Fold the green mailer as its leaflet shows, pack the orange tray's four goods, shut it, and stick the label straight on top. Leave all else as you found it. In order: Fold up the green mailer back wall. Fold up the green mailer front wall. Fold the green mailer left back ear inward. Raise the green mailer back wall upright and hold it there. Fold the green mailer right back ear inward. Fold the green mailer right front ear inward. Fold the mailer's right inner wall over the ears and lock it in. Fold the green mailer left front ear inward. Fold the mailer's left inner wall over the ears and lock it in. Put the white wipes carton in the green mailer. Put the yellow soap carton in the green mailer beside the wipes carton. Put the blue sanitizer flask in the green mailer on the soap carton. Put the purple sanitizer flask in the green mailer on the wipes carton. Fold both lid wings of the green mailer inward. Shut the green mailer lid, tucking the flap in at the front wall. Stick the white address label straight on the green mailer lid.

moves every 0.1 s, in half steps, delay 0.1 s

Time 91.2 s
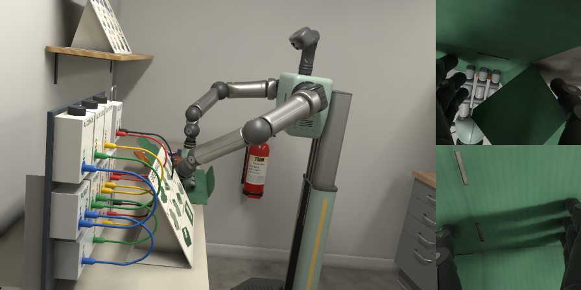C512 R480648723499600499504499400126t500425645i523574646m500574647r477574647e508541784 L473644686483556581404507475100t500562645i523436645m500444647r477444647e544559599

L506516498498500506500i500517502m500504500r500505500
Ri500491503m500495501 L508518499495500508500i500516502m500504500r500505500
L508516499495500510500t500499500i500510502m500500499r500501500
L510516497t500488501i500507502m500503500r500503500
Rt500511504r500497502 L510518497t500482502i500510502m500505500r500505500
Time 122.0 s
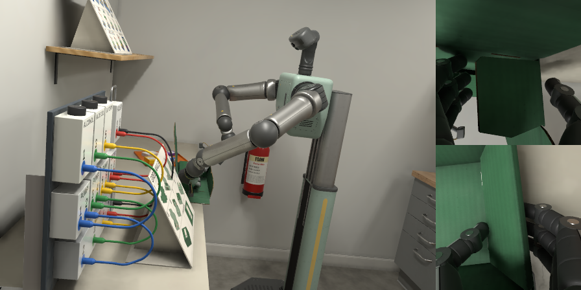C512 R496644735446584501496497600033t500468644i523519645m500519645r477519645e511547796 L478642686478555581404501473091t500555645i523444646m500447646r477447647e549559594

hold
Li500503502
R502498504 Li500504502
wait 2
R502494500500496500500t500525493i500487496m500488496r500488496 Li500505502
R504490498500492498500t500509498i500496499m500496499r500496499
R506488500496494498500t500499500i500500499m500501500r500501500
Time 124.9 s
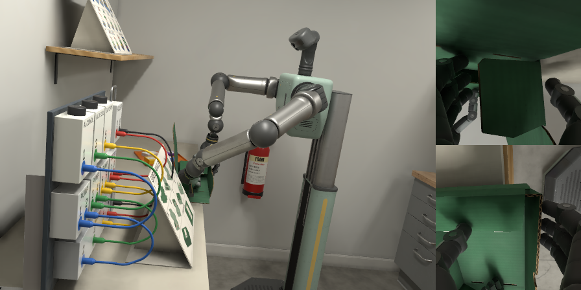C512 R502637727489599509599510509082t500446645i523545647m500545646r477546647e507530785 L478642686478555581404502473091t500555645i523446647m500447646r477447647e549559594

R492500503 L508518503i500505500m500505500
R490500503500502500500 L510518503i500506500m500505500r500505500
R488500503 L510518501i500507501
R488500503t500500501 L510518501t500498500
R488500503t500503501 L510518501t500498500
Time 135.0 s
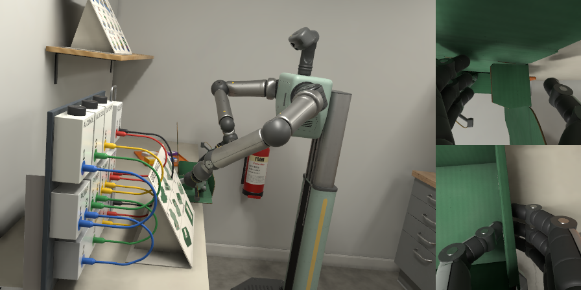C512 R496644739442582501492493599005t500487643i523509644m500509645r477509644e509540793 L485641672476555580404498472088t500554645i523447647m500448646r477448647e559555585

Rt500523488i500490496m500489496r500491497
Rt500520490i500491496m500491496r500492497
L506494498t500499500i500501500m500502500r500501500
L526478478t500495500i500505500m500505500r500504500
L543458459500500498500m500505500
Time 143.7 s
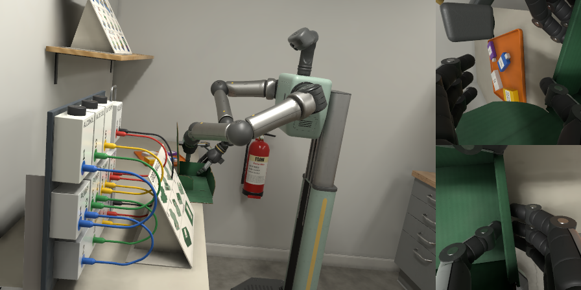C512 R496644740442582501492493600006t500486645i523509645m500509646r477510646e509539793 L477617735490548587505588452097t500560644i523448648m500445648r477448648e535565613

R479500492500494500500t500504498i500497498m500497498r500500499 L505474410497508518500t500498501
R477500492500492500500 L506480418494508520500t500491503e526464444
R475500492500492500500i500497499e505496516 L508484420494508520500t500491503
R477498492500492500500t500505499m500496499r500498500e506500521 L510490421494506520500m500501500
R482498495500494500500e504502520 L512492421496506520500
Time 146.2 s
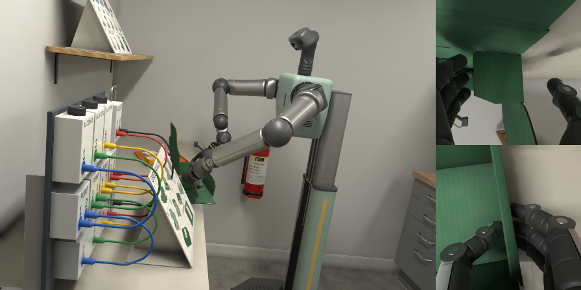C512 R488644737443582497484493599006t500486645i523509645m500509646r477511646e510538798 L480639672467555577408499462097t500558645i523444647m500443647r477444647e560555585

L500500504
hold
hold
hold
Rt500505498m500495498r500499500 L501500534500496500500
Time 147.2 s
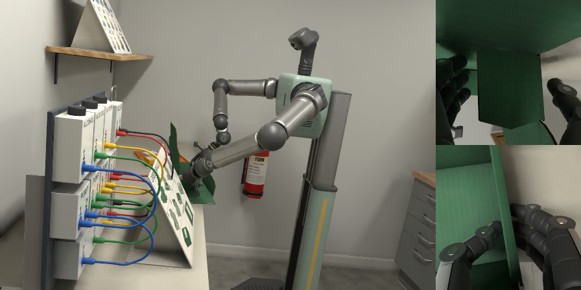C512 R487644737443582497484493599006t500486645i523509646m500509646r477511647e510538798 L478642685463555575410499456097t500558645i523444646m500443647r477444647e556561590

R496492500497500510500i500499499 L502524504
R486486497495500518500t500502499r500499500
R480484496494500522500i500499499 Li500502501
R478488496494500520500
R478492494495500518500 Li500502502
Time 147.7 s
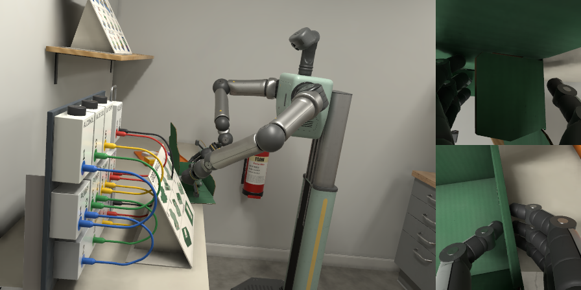C512 R484642736433574494485494599006t500486645i523509645m500510646r477511647e510538799 L478642685464554576410502456097t500558645i523443645m500443647r477444647e555562591

R478492494497500518500
R486494497 Li500503502
R494496500498498504500
Rt500503499
R500498502500500500500m500496499r500498499
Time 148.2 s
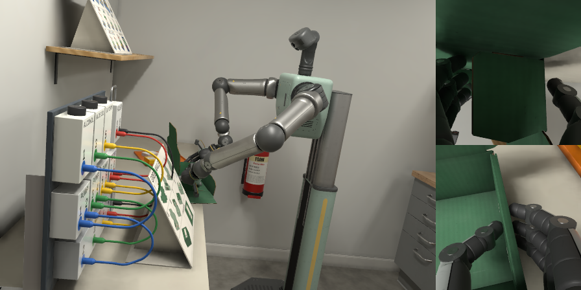C512 R481640735426567492485496599007t500486645i523509645m500510646r477512647e509536796 L478642685464554576410502456097t500558645i523444646m500443647r477444647e555562591

R502498502i500500501
Li500502502
hold
Lt500499500i500504502r500501500
L510520503t500495500i500507501m500504500r500505500
L512520503t500492500i500510500m500508500r500508500
L512520503t500490500i500505500m500510500r500504500
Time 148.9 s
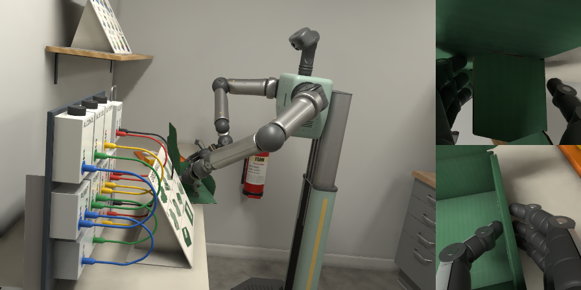C512 R481640735426567492486495599007t500485645i523510646m500510646r477512647e509536796 L478642685464554576410502456095t500557645i523445646m500444647r477445647e555562591

L512520503t500493500i500506501m500504500r500504500
L512520503t500501500i500507501m500504500r500505500
L512520503t500501500
L512520503t500499500
L512520501t500499500r500501500
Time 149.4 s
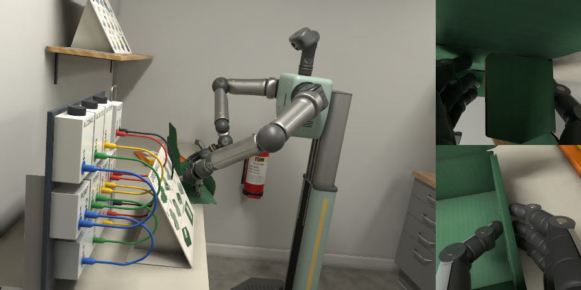C512 R481640735426567492486495599007t500485645i523510646m500510646r477511647e509536796 L480642686464554576410502456080t500551645i523451645m500454647r477454647e556562590

Rm500497499 Lt500493500i500506502m500503500r500503500
Rt500503499m500498499 Lt500486500i500509502m500506500r500506500
Lt500484500i500510502m500507500r500507500
Lt500484499i500513501m500507499r500507499
Rm500497499 Lt500490499
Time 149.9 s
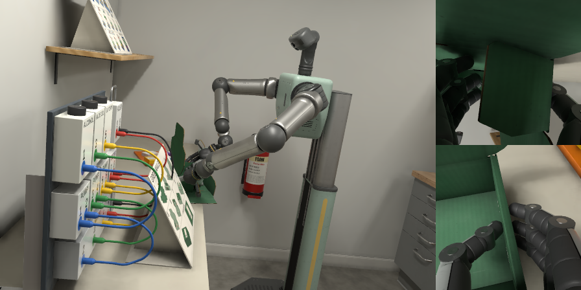C512 R481640735426567492486495599007t500485645i523510646m500510646r477512647e509536796 L480642686464554576410502456067t500545645i523452646m500460647r477460647e556562590

Rt500504499 Lt500494500i500510501m500501500r500501500
Rt500503500 Lt500497500i500509501m500498501r500498501
Rt500501500m500499500r500499500 Lt500499500i500508501m500497501r500497501
R500496500t500499500m500501500r500501500 Lt500499500m500497500r500497500
Ri500501500 Lt500499500i500507501
R498496500t500499500i500502500m500501500r500501500 Lt500499500i500506501m500498500r500498500
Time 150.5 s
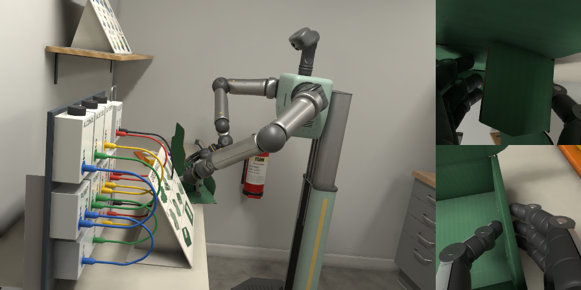C512 R481640735426567492485496599010t500484645i523510646m500511647r477513647e509536796 L480642686464554576410502456070t500547645i523453645m500459647r477460647e556562590

R490496499500498500500t500499500m500501500r500501500e500492502 Lt500499500
R482496497500496500500t500499499i500502499m500502499r500502499e500486500 Lt500499500
R478496496500494500500t500499499i500501500e502484502 Lt500499500r500499500
R480494496i500501500m500501500r500501500e500486500
R488494499500498502500e498492502 Lt500499500m500499500
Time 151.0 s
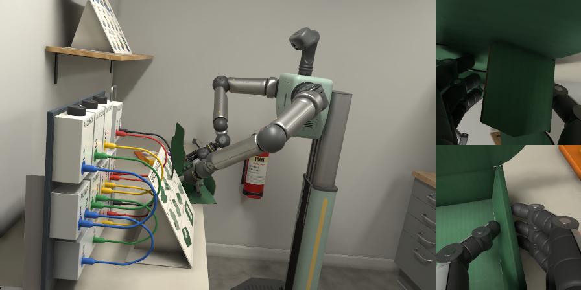C512 R477639734427567490482495598015t500481645i523512646m500513646r477515646e509534797 L480642686464554576410502456072t500548645i523453645m500458647r477459647e556562590

Rt500501499
hold
Rt500502499
Rt500500499i500499501m500499501r500498500 Li500504502
R500502502t500499500i500496500m500496500r500495500e500504506
R502502504i500495500m500495500r500495500e501508510
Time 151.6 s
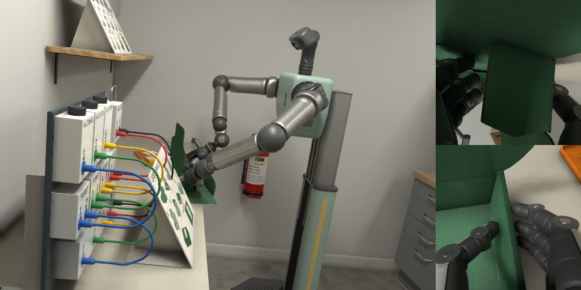C512 R476639733426567490482495598016t500480644i523512647m500513647r477514647e510533798 L480642686464554576410502456073t500548645i523453645m500458647r477458647e556562590

R502504504i500499500m500494500r500494500e503510512
Rt500501500i500499500m500499500r500499500e503512512
R500502502t500505499i500498499m500499499r500499499
Rt500508497i500496498m500498498r500498498
Rt500509497i500496498m500497498r500496498
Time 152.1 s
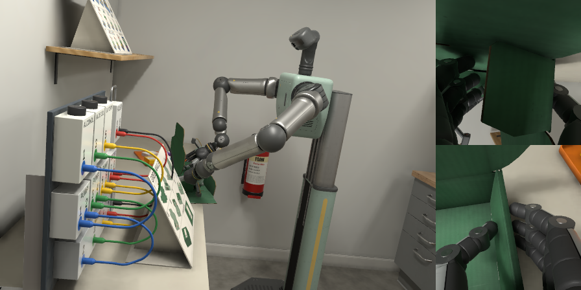C512 R476639734426567490482495598013t500479645i523510647m500510647r477511647e510535800 L480642686464554576410502456073t500549645i523453646m500458647r477458647e556562590

Rm500496498
Ri500496499r500496499
Rm500497499
hold
Rm500497499
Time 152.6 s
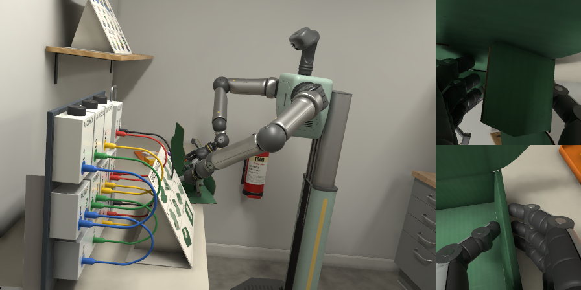C512 R476639734426567490482495598009t500482644i523508646m500509646r477510646e510535800 L480642686464554576410502456073t500549645i523453646m500458647r477458647e556562590

R502500500
R502504500t500506498e504510504
R502508500e503514510
R502510502r500496498e503514510
R502512502m500496499r500495498e502510502
R502514500t500504499i500496499e498508498
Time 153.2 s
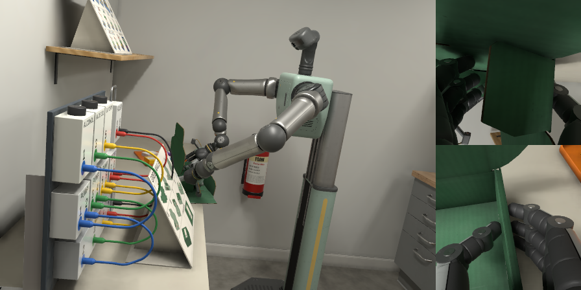C512 R476640734426566490482495598007t500484643i523508646m500509646r477509646e511537802 L480642686464554576410502456073t500549645i523453646m500458647r477458647e556562590

R502514500500498498500e500506498 L506522500
R502514500e502510504
R502512500i500496498
R502510500
hold
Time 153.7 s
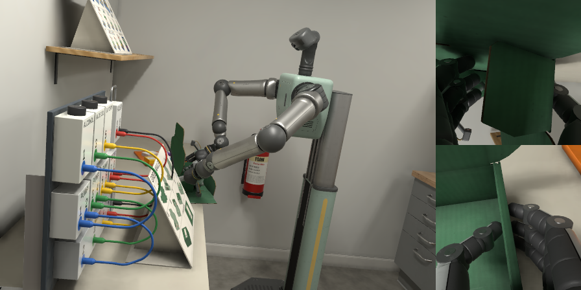C512 R476642734426567489482495598006t500485643i523507646m500508646r477509646e511539802 L480642686464554576410502456073t500549645i523453646m500458647r477458647e556562590

hold
hold
R504506498498500506500
R504506498495500514500e487488467
R504506496495498518500e492502473
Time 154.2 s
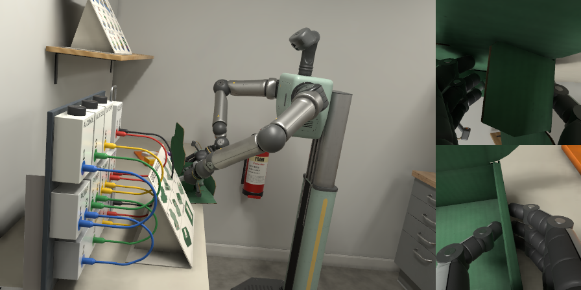C512 R476643734423563488482496598006t500485643i523508646m500509646r477509646e510538799 L480642686464554576410502456073t500549645i523453646m500458647r477458647e556562590

R504506496495498518500e501522490
R502510494493500517500t500504499r500495499e506546494
R498508496494500520500i500495498e507560487
R498506500497500516500e502542478
R496508502
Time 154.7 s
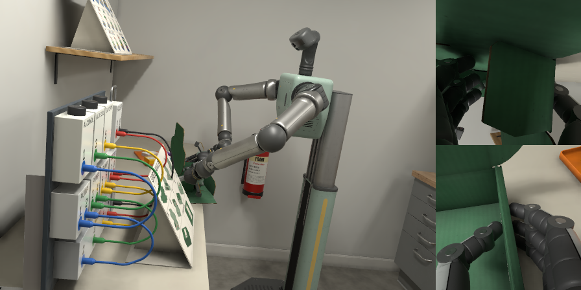C512 R477642734418556486482498598007t500485644i523508646m500509647r477510647e516550807 L480642686464554576410502456073t500549645i523454646m500458647r477458647e556562590

Ri500496499r500495498
Rt500505498i500495499m500495498r500494498
Ri500496498r500495498
R496508498501500510500t500502499i500498499m500498499r500498499
R496508496t500499500i500501500m500501500r500501500
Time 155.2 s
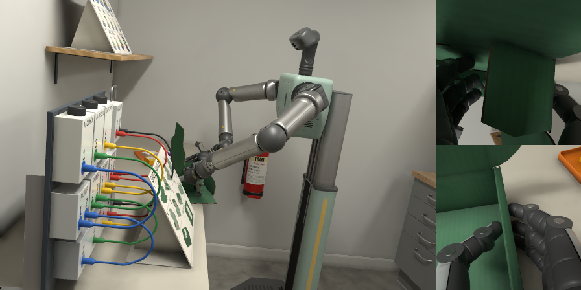C512 R477642734418555487483498599007t500485644i523508646m500509647r477510647e515550807 L480642686464554576410502456073t500549645i523453646m500458647r477458647e556562590

Ri500501500
R492506495t500499500i500501500m500501500r500501500
R490506495t500499500i500501500m500501500r500501500
R488506495
R486506495i500500499e483492461
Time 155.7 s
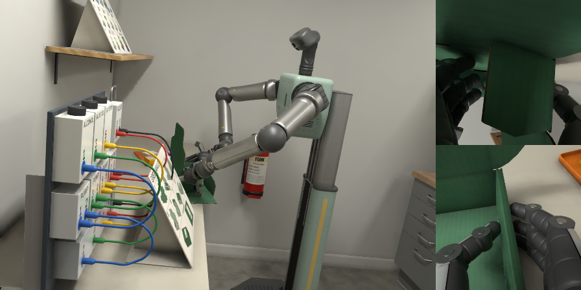C512 R476641733417554486482499598012t500482644i523511647m500512647r477513647e515550806 L480642686464554576410502456073t500549645i523453646m500458647r477458647e556562590

R486506495
Rm500500499
Rt500502499
Rr500499499
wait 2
R496508500t500498501i500501500m500498500e485494463
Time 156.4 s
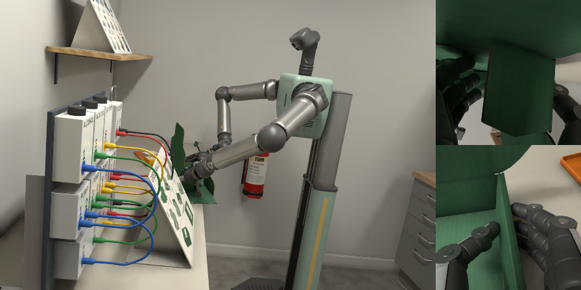C512 R475641733417554485482499598013t500482644i523511646m500512646r477513647e514549805 L480642686464554576410502456073t500549645i523453646m500458647r477458647e556562590

Rm500496500
R494508502t500498501m500495500
Rt500505499i500497499m500498499r500496499
Rt500519492i500490496m500492496r500490496
Rt500530485i500484493m500486493r500484493
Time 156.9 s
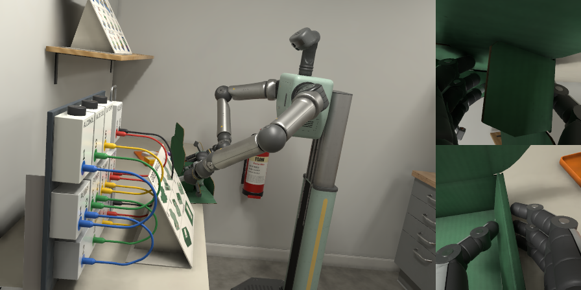C512 R474641733417554486482498598009t500483644i523509645m500510646r477511646e514548804 L480642686464554576410502456073t500549645i523453646m500458647r477458647e556562590

R498510500502500502500t500529483i500485493m500484492r500483492
R500514500502500498500t500525485i500484493m500483492r500482491e498502494
R502516500504500498500
R502518502504500496500t500524486r500482492
Rt500525485m500484493r500483492
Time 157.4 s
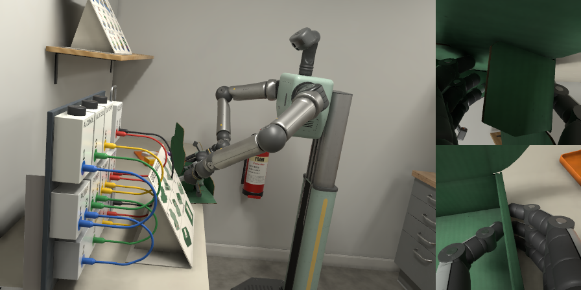C512 R474642733418556487482498598003t500488642i523507645m500508645r477509646e515548807 L480642686464554576410502456074t500549645i523454646m500458647r477458647e556562590

hold
hold
L518514475t500499500i500503501m500499500r500499500
L532508450t500501500i500500501m500496500r500496500e532480470
L539502437t500502500i500496500m500493500r500492500
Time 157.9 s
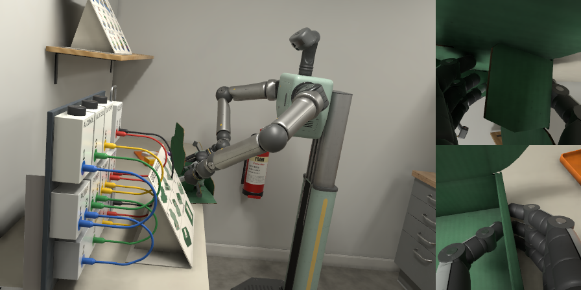C512 R474642733418556486482498598003t500488642i523507645m500508645r477509646e515548807 L482642684464554576410501456075t500550645i523454646m500457647r477458647e557562589

L539496439t500501500i500495500m500493500r500492500
L525496462i500495500
hold
L500500500i500499500
hold
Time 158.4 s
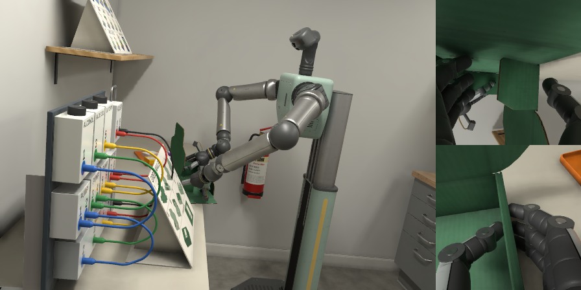C512 R474642733418556487482498598003t500488642i523507645m500508645r477509646e515548807 L488642674463555575410499456084t500552645i523449646m500450647r477450647e565557583

L500500500
hold
hold
L498500500
hold
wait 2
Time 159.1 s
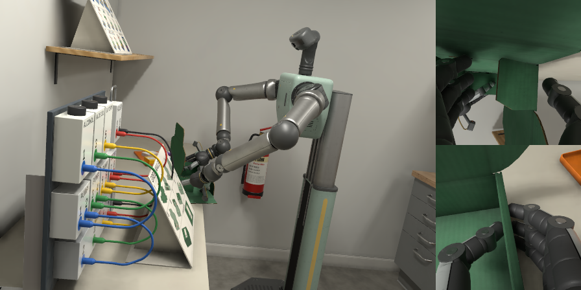C512 R474642733418556487482498598003t500488642i523507645m500508646r477509646e515548807 L487642673463555575410499456084t500552645i523449646m500450647r477450647e565557583

L531480482t500496500i500504500m500503500r500503500
L557460466500500498500t500495500i500505500m500504500r500504500
L546452472505494488500i500505500r500505500
L521450492510488477500i500505500m500504500r500505500
L499450510517482463500t500498500i500505500m500504500r500505500
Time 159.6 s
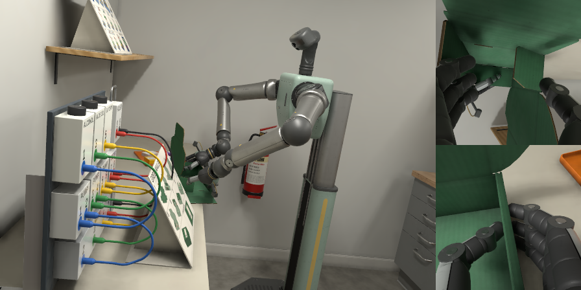C512 R474642733418556487482498598003t500488642i523507645m500508646r477509646e515548807 L496633668463555575412506453077t500548645i523454646m500453647r477454647e573551577

L488450521522476454500t500498500i500505500m500504500r500505500
L484450529522474450500t500497500i500505500m500505500r500505500
L483452535522474450500t500497500i500505500m500505500r500505500
L476454544522474452500t500496500i500505500m500505500r500505500
L468456554522476454500t500495500i500505500m500505500r500505500e456504519
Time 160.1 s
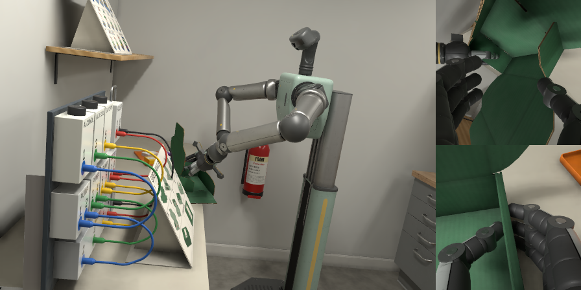C512 R474642733418556487482498598003t500488642i523507645m500508646r477509646e515548807 L492618677471554579441554441066t500544645i523462646m500461647r477462647e570548578

L463460565522476454500t500495500i500505500m500505500r500505500e446508526
L460468571520478455500t500495500i500505500m500505500r500505500
L462480573517480461500t500495500i500505500m500505500r500505500
L462492573514482471500t500495500i500505500m500505500r500505500
L464504577512484479500t500495500i500505500m500506500r500505500
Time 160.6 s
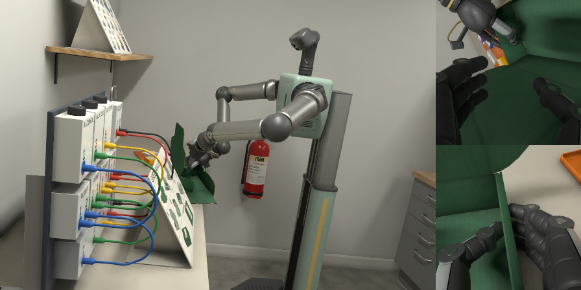C512 R474642733418556487482498598003t500488642i523507645m500508646r477509646e515548807 L483611694475551582476579444054t500538645i523468647m500467647r477468647e558551585

L464510577507486485500t500495500i500505500m500506500r500505500
L464514579507488487500t500495500i500505500m500506500r500506500
L464516579507488489500t500495500i500505500m500506500r500506500e451528558
L468518576507488489500t500495500i500505500m500506500r500506500e457524557
L471516568505488488500t500495500i500505500m500506500r500506500
